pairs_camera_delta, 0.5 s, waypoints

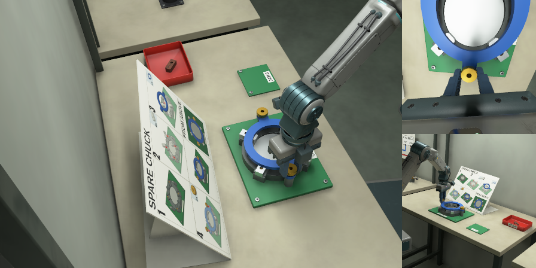R 215 82 1034, 6 64 77, 90 -36 23, 29. Base. Camera 938, -6 -64 -77

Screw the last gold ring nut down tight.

position x=+0 y=+1 z=-1 rotation rx=+3.8 ry=+39.8 rz=+47.9 grip=-29 | base forward=+0 left=+0 turn_left=+0.0
